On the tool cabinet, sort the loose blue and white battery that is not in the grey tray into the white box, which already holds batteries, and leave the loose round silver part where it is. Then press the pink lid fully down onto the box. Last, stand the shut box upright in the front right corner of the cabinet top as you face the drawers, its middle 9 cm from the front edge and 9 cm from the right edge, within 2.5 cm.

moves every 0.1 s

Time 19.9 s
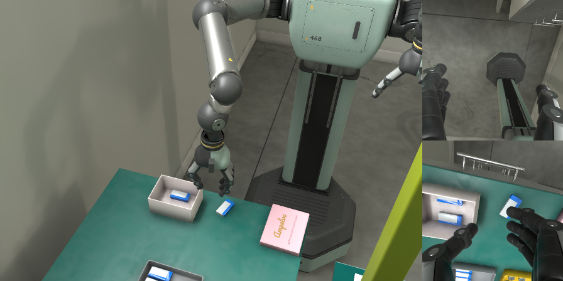C542 R498724449498600495600502491042t500469645i523529646m500529647r477529647e499638526 L626673480500600500405500532126t500576645i523426647m500426647r477426647e696596510

R512501500501518499500e510504492
R512501501501518499500e511501492
R512501500501517499500e512501492
R512501500501517499500e512502492
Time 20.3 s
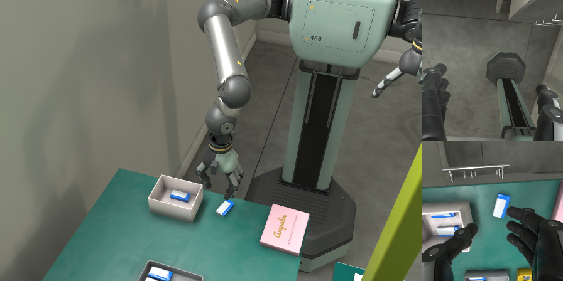C542 R504725449499600497594500465042t500469645i523529646m500529647r477529647e502638524 L626673480500600500405500532126t500576645i523426647m500426647r477426647e696596510

R512501501502518499500e513502492
R511501501502517499500e513503492
R509501500501514499500e511501494
R507501500501510499500e510501495
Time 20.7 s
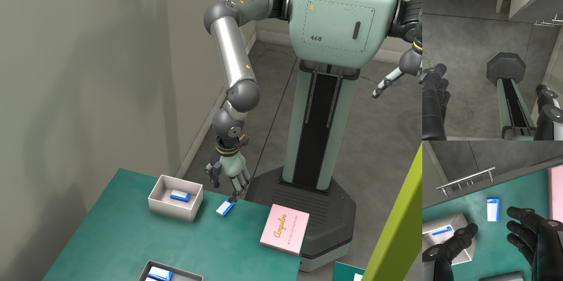C542 R508726448500600500583500444042t500469645i523529646m500529647r477529647e507638521 L626674480500600500405500532126t500576645i523426647m500426647r477426647e696596510

R503499502500505500500e506501496
R502499502500502500500e504500498
Re503502498
hold
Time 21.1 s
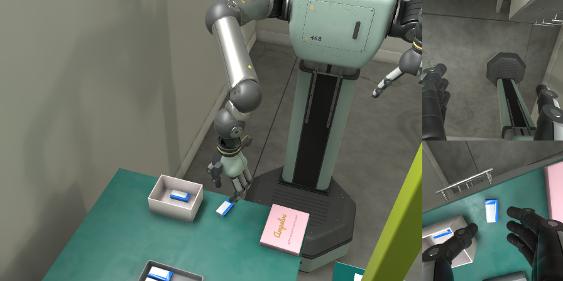C542 R509726448500600500581500442042t500469645i523529646m500529647r477529647e507637521 L626673480500600500405500532126t500576645i523426647m500426647r477426647e696596510

hold
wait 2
R499499502
R499499503
hold
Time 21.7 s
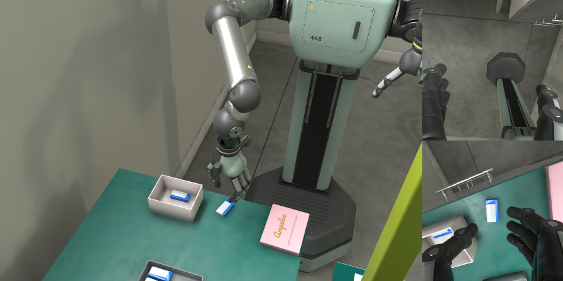C542 R508726448500600500581500442042t500469645i523529646m500529647r477529647e507638521 L626674480500600500405500532126t500576645i523426647m500426647r477426647e696596510

hold
hold
R499513500500501500500
R498527499500502500500
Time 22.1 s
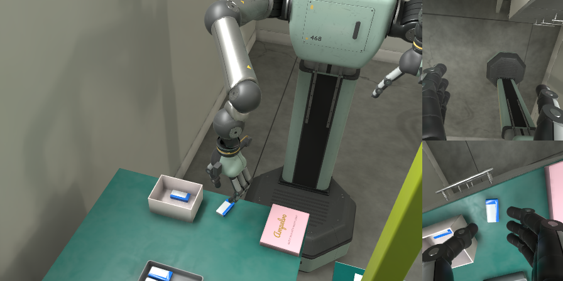C542 R508728448500600500581500441042t500469645i523529646m500529647r477529647e507639521 L626673480500600500405500532126t500576645i523426647m500426647r477426647e696596510

R498535499500502500500
R498533500499502500500
R499528501
R499518502
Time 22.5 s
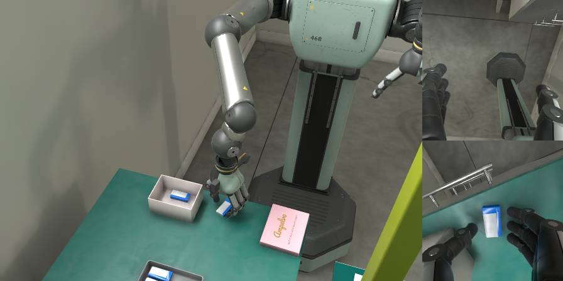C542 R507742447500600500579500439042t500469645i523529646m500529647r477529647e507648519 L626674479500600500405500532126t500576645i523426647m500426647r477426647e696596510

R500507502
hold
R500502502
Rm500501500r500501500
Rt500501500i500499500m500498500r500498500
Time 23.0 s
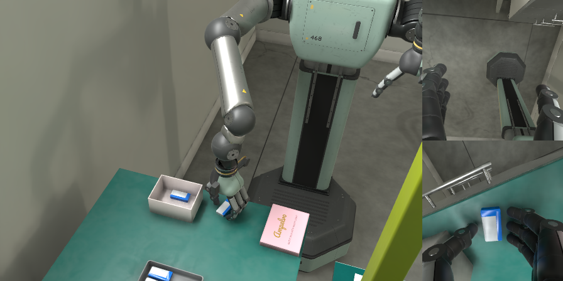C542 R507744447500600499579499439041t500469645i523529646m500528647r477528647e507649519 L626673480500600500405500532126t500576645i523426647m500426647r477426647e696596510

Rt500505500i500495500m500495500r500495500
Rt500508500i500492500m500491500r500491500
Rt500511500i500490500m500489500r500489500
Rt500501500i500499500m500499500r500499500
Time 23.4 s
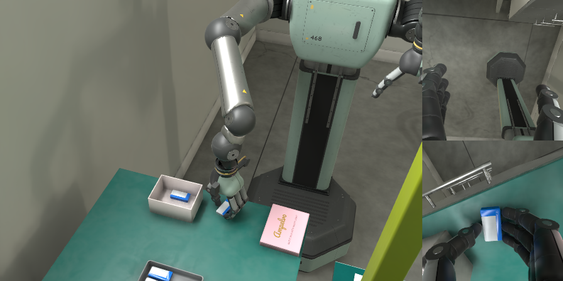C542 R507744447500600499579500439026t500476645i523521646m500520647r477520647e507649519 L626674480500600500405500532126t500576645i523426647m500426647r477426647e696596510

Rt500505499i500498500m500498500r500498500
Rt500507498i500497499m500497499r500497499
Rt500508498m500496499r500496499
Ri500496499m500495499r500495499
R500501503t500507498
hold
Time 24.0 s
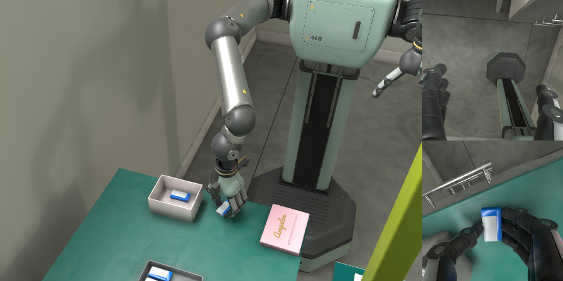C542 R508744447500600499579500439024t500478644i523520646m500520646r477519646e507649519 L626674480500600500405500532126t500576645i523426647m500426647r477426647e696596510

Rm500495499
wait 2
R498490503
R495478503
R494468502500499500500
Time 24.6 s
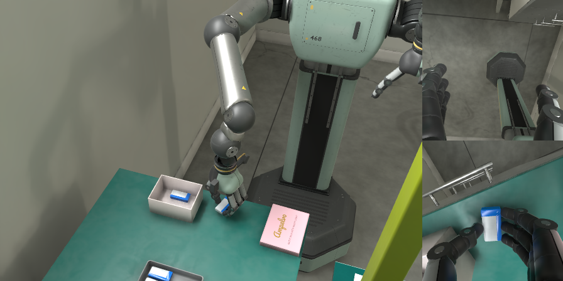C542 R506740447500600500579500439024t500478644i523520646m500519646r477519646e506647520 L626674480500600500405500532126t500576645i523426647m500426647r477426647e696596510

R493464503500497500500e505479501
R488460504500493500500
R480459504500490500500
R467470505501489500500
